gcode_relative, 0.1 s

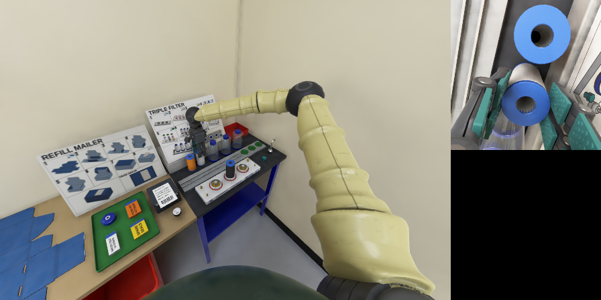R 834 -71 900, 0 0 -100, 93 37 0, 45. Base. Head -16 39. Camera 133 -24 1465, 75 -22 -63, -28 -96 0

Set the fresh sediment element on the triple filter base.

G91 G1 X-13.4 Y-2.6 Z11.4 A0.0 B0.0 C0.0 S35.3
